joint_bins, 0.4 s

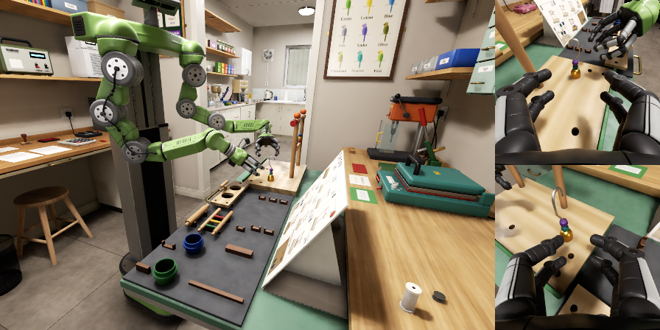R joints -33 -25 42 89 24 -60 97, 498 111 105, 61 53 -58, 66 -75 0, 36, tips 18 -26 147, 18 26 146, -18 26 146, -18 -26 147. L joints 46 -17 70 36 116 -136 40, 474 293 139, 43 -81 -40, -89 -45 -4, 75, tips 19 46 146, 18 -45 146, -18 -45 146, -18 45 147. Torso joints 668. Base. Camera 880 -791 462, -41 85 -33, 90 44 3

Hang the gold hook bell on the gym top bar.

111 138 121 117 101 148 147 73 128 128 128 128 128 128 128 128 128 128 128 128 128 128 128 128 128 128 128 153 128 128 128 128 128 128 128 128 128 128 128 128 128 128 128 128
